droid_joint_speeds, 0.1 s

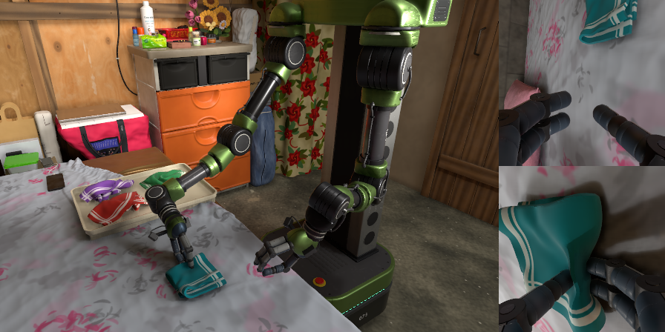R joints -7 34 39 79 -84 74, 620 40 492, -4 61 -79, 6 -79 -61, 11, tips 0 -15 147, 12 13 147, -12 13 147. L joints 23 -9 123 17 -102 -28, 509 282 601, 82 -25 -52, -54 -1 -84, 21, tips 0 19 146, 12 -18 146, -12 -18 146. Torso joints 309. Base. Camera 900 842 1192, -48 -77 -41, -85 53 0

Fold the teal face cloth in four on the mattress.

[0.01, 0.00, -0.04, 0.08, -0.02, -0.06, 1.00, 0.000, 0.000, 0.000, 0.000, 0.000, 0.000, 0.000, 0.013, -0.004, 0.00, 0.00, 0.00, 0.00, 0.00, 0.00, 0.83, 0.000, 0.000, 0.000, 0.000, 0.000, 0.000, 0.000, 0.000, 0.000, 0.000, 0.000, 0.000, 0.00]
